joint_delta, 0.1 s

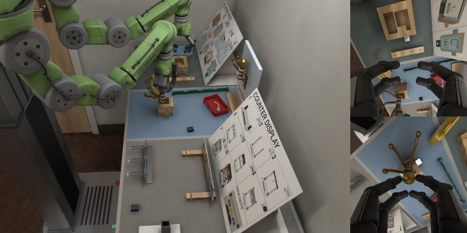R joints -44 17 29 70 112 157 98, 431 142 146, 0 0 -100, 53 85 0, 27, tips 16 -21 146, 18 22 147, -18 8 141, -18 -8 142. L joints 23 0 65 49 64 -152 -151, 507 377 181, 0 0 -100, 98 -21 0, 32, tips 18 24 130, 18 -24 130, -18 -24 131, -18 24 130. Torso joints 741. Base. Camera 423 -817 887, 3 72 -69, 100 -5 0

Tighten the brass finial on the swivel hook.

R500500500500500500500513t501493501i500506500m500516504r500484504 L500500500500500500500499t500500500i500500500m500500500r500500500 B500500500
